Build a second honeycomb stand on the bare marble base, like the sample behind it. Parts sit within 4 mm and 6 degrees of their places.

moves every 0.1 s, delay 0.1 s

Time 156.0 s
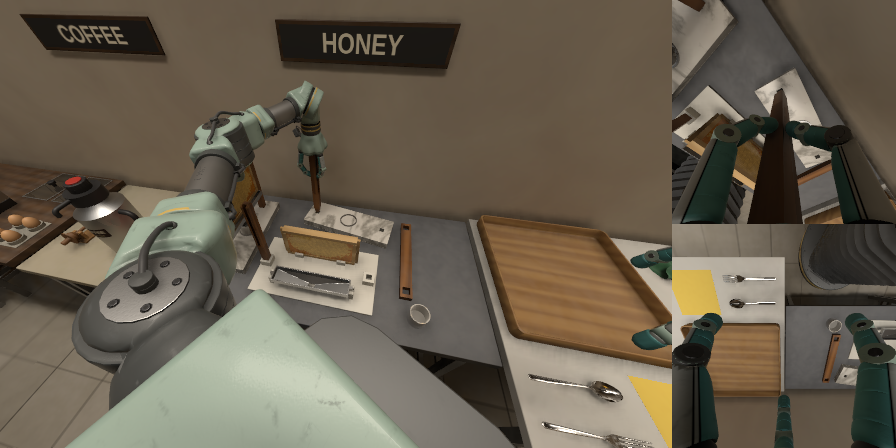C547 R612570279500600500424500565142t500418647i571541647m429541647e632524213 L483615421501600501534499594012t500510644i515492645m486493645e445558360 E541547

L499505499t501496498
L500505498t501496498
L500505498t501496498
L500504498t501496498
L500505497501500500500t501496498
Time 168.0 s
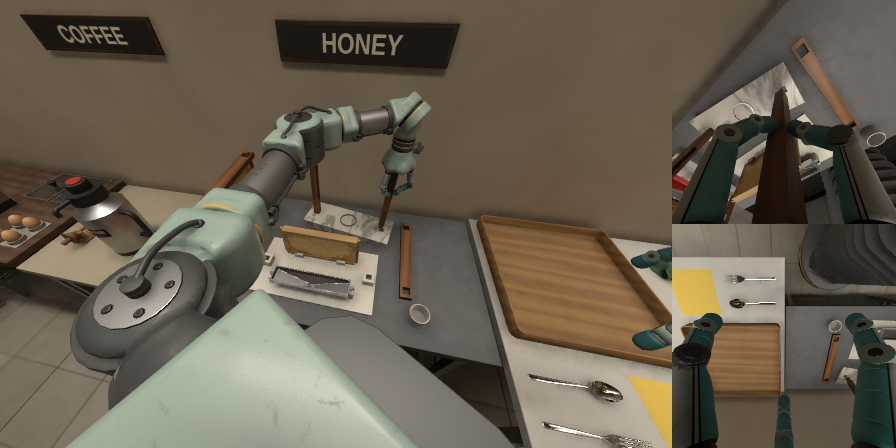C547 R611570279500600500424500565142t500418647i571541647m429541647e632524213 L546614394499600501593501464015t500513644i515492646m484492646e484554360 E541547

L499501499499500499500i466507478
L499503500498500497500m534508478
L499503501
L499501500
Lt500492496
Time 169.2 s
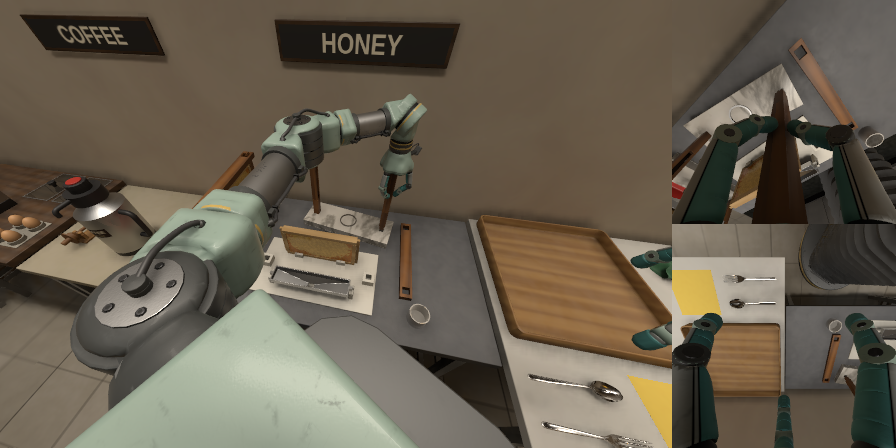C547 R611570279500600500424500565142t500418647i571541647m429541647e632524213 L546616395502600499593498464016t500513644i515492646m484492646e483556361 E541547

L499505499
L499505498
L499505498
L499505499
L499505499i466507477m535507477
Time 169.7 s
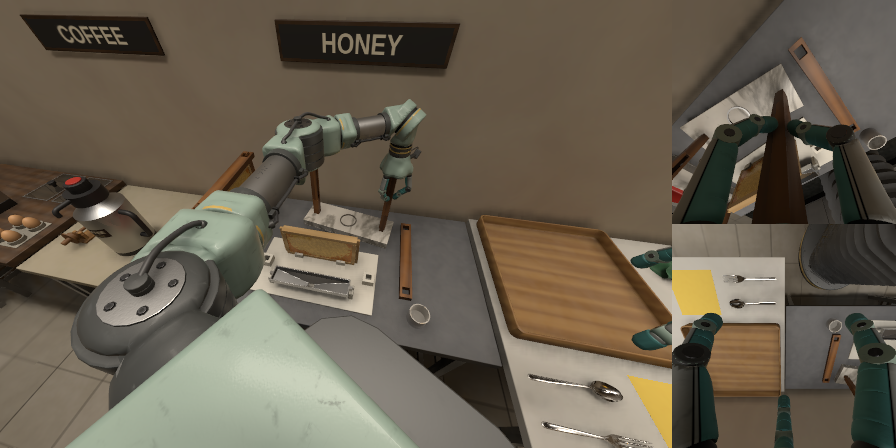C547 R611570279500600500424500565142t500418647i571541647m429541647e632524213 L546618394502600499593498464016t500513644i515492646m484492646e483558361 E541547

L499505499
L499505499
L499505499
L499505499
L499504498
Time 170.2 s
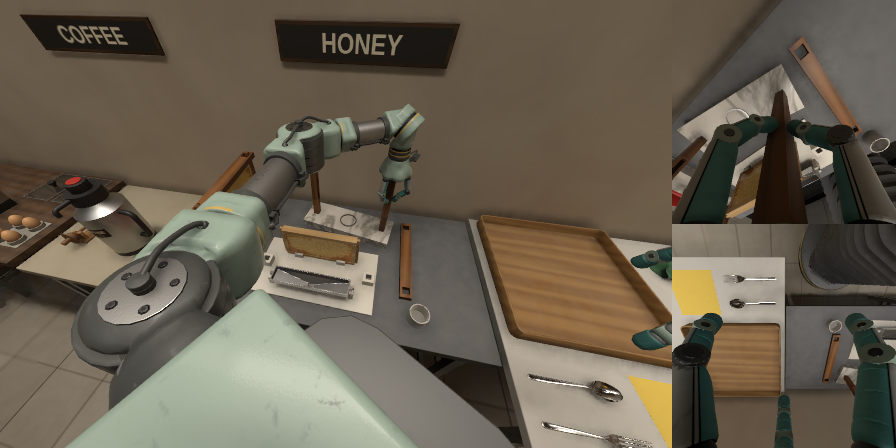C547 R611570279500600500424500565142t500418647i571541647m429541647e632524213 L546621394502600499593498464016t500513644i515492646m484492646e483559360 E541547

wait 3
L498500499t500495497i471508482m529508482
Lt500498499i488503495m512503495
Lt500501500i500499500m500499500
Lt500502500i501499500m499499500
L499500499t500503500i502498500m498498500
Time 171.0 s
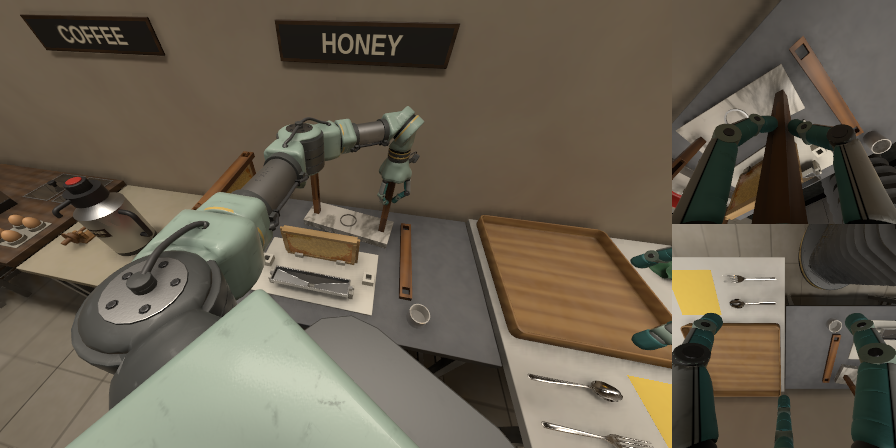C547 R611570279500600500424500565142t500418647i571541647m429541647e632524213 L546622395502600499593498464018t500514644i517492646m483492646e483560360 E541547

Lt500504500i503498500m498498500
Lt500512501i510493500m491493500
Lt500521502i516489500m484489500
Lt500519502
Lt500512501
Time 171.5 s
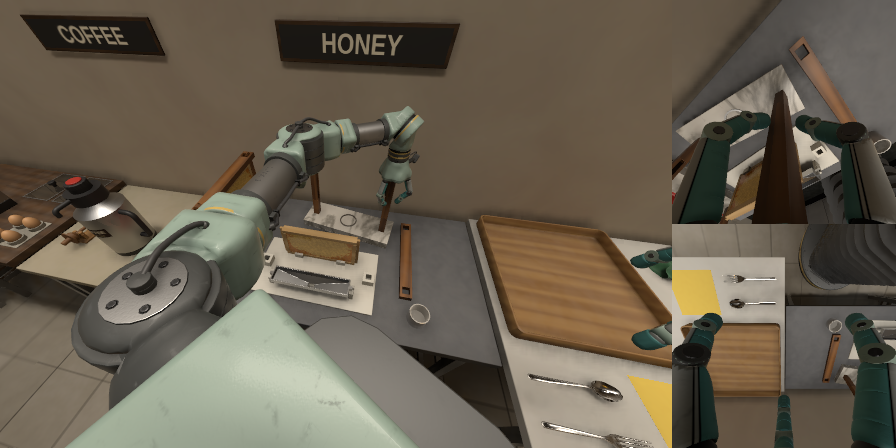C547 R611570279500600500424500565142t500418647i571541647m429541647e632524213 L546622395502600499593498464043t500528646i526485646m474485647e483560360 E541547

Lt500505500i504498500
hold
L499492498t500505500i504498500m496498500
L499479498499499500500
L499459498
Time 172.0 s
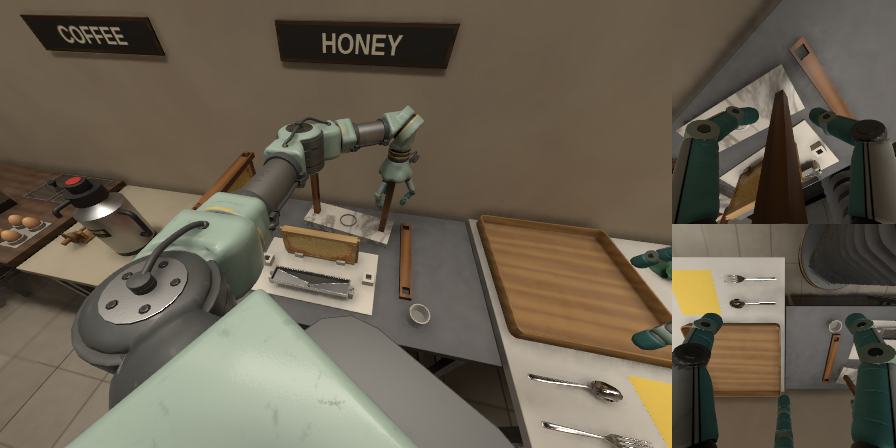C547 R611570279500600500424500565142t500418647i571541647m429541647e632524213 L546621395502600499593498464068t500542647i536479646m463479647e483560360 E541547

L499440499
L499428493500502500500
L501424484500505500500
L504436467500510500500e499465497
L509458446501516500500e498481499
